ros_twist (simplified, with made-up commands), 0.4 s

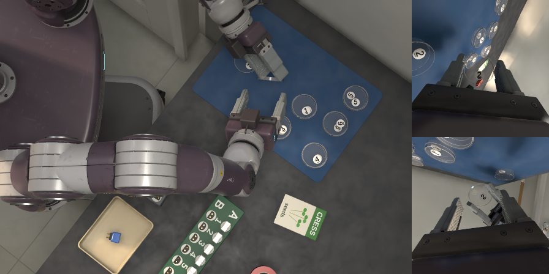R 494 9 101, 26 80 -54, -95 10 -30, 72. L 510 74 81, 62 -59 -52, 47 -25 84, 58. Base. Camera 387 -253 1326, -1 14 -99, 100 6 0

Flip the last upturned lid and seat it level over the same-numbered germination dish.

right_twist: {linear: {x: 0.021, y: 0.062, z: -0.040}, angular: {x: -0.02, y: 0.01, z: -0.03}}
right_gripper: {position: 0.072}
left_twist: {linear: {x: 0.001, y: 0.000, z: 0.000}, angular: {x: 0.00, y: 0.00, z: 0.00}}
left_gripper: {position: 0.055}
cmd_vel: {linear: {x: 0.000, y: 0.000}, angular: {z: 0.000}}
